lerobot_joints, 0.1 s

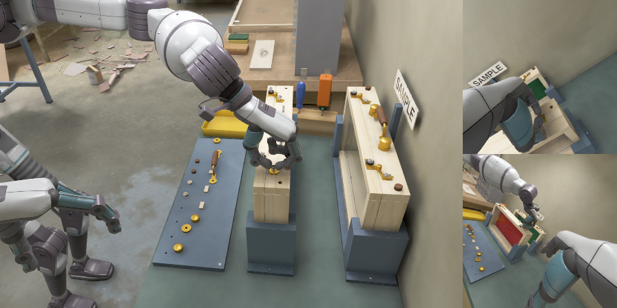R joints 74 99 -54 111 118 -34 -29, 620 -516 347, 25 15 -96, 84 46 29, 119, tips 21 -14 152, 30 130 154, 6 130 155. L joints 107 -1 -84 58 48 -72 64, 920 -212 257, 2 -1 -100, -100 0 -2, 0, tips 24 -45 133, 28 -70 136, 9 -54 84. Torso joints 471. Base. Camera 952 -829 783, -16 77 -62, 99 15 -6
{"right_j1.pos": 73.7, "right_j2.pos": 99.0, "right_j3.pos": -53.8, "right_j4.pos": 110.7, "right_j5.pos": 117.9, "right_j6.pos": -33.7, "right_j7.pos": -29.0, "right_grip.pos": 100, "right_thumb_x.pos": 21.3, "right_thumb_y.pos": -13.6, "right_thumb_z.pos": 151.9, "right_index_x.pos": 29.9, "right_index_y.pos": 129.6, "right_index_z.pos": 153.6, "right_middle_x.pos": 5.7, "right_middle_y.pos": 130.3, "right_middle_z.pos": 154.5, "left_j1.pos": 107.4, "left_j2.pos": -0.6, "left_j3.pos": -84.1, "left_j4.pos": 58.4, "left_j5.pos": 48.0, "left_j6.pos": -71.9, "left_j7.pos": 63.8, "left_grip.pos": 0, "left_thumb_x.pos": 24.4, "left_thumb_y.pos": -44.8, "left_thumb_z.pos": 133.4, "left_index_x.pos": 27.7, "left_index_y.pos": -70.3, "left_index_z.pos": 135.9, "left_middle_x.pos": 8.8, "left_middle_y.pos": -54.2, "left_middle_z.pos": 83.5, "t1.pos": 471.2, "forward.pos": 0.0, "left.pos": 0.0, "turn_left.pos": 0.0}

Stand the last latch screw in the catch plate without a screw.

{"right_j1.pos": 73.7, "right_j2.pos": 99.0, "right_j3.pos": -53.9, "right_j4.pos": 110.7, "right_j5.pos": 117.9, "right_j6.pos": -33.7, "right_j7.pos": -29.0, "right_grip.pos": 100, "right_thumb_x.pos": 21.2, "right_thumb_y.pos": -13.5, "right_thumb_z.pos": 151.9, "right_index_x.pos": 30.0, "right_index_y.pos": 129.5, "right_index_z.pos": 153.6, "right_middle_x.pos": 5.7, "right_middle_y.pos": 130.2, "right_middle_z.pos": 154.5, "left_j1.pos": 107.4, "left_j2.pos": -0.6, "left_j3.pos": -84.1, "left_j4.pos": 58.4, "left_j5.pos": 48.0, "left_j6.pos": -71.9, "left_j7.pos": 63.8, "left_grip.pos": 3, "left_thumb_x.pos": 24.4, "left_thumb_y.pos": -40.2, "left_thumb_z.pos": 133.4, "left_index_x.pos": 26.8, "left_index_y.pos": -75.9, "left_index_z.pos": 135.9, "left_middle_x.pos": 8.8, "left_middle_y.pos": -54.2, "left_middle_z.pos": 86.5, "t1.pos": 471.2, "forward.pos": 0.1, "left.pos": 0.1, "turn_left.pos": 0.0}
